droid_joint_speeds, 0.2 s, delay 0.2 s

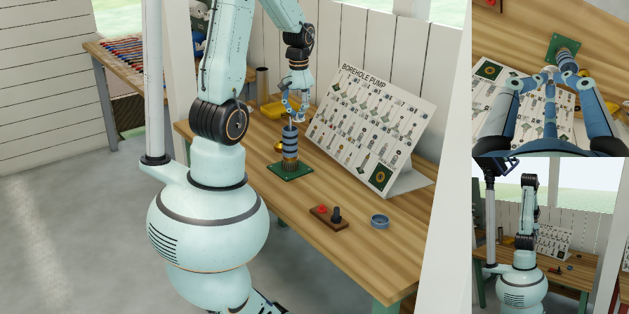R joints -5 3 126 -2 42 -58, 344 30 239, 0 -1 -100, 43 90 -1, 10, tips 0 -13 146, 12 7 146, -12 7 146. Torso joints 274. Base. Camera -788 -853 880, 60 63 -49, 70 -71 -6

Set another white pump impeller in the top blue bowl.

[-0.14, 0.06, -0.08, -0.03, 0.03, 0.16, 1.00, 0.000, 0.000, 0.000, 0.000, 0.000, 0.000, 0.000, 0.000, 0.000, 0.000, 0.000, 0.000, 0.00]
